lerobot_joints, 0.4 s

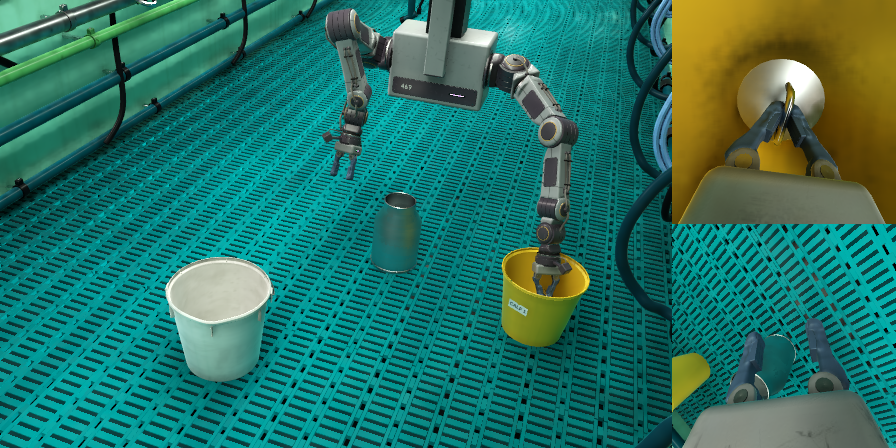R joints 126 6 16 136 23 34 33, 328 -199 315, 44 -4 -90, -36 -92 -14, 47. L joints 73 42 32 56 7 0 146, 430 453 127, 38 13 -92, 33 -95 0, 0. Torso joints 16. Base. Camera 2067 378 1286, -80 -27 -53, -35 94 5
{"right_j1.pos": 126.1, "right_j2.pos": 6.0, "right_j3.pos": 16.5, "right_j4.pos": 136.3, "right_j5.pos": 23.4, "right_j6.pos": 34.0, "right_j7.pos": 33.0, "right_grip.pos": 65, "left_j1.pos": 72.5, "left_j2.pos": 42.2, "left_j3.pos": 31.8, "left_j4.pos": 55.6, "left_j5.pos": 6.9, "left_j6.pos": -0.3, "left_j7.pos": 146.1, "left_grip.pos": 0, "t1.pos": 16.3, "forward.pos": 0.0, "left.pos": 0.0, "turn_left.pos": 0.0}

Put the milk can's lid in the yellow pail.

{"right_j1.pos": 127.2, "right_j2.pos": 6.2, "right_j3.pos": 18.0, "right_j4.pos": 136.5, "right_j5.pos": 18.7, "right_j6.pos": 27.5, "right_j7.pos": 16.4, "right_grip.pos": 65, "left_j1.pos": 56.3, "left_j2.pos": 33.6, "left_j3.pos": 35.9, "left_j4.pos": 33.3, "left_j5.pos": 2.3, "left_j6.pos": -7.1, "left_j7.pos": 149.7, "left_grip.pos": 0, "t1.pos": 16.4, "forward.pos": 0.0, "left.pos": 0.0, "turn_left.pos": 0.0}
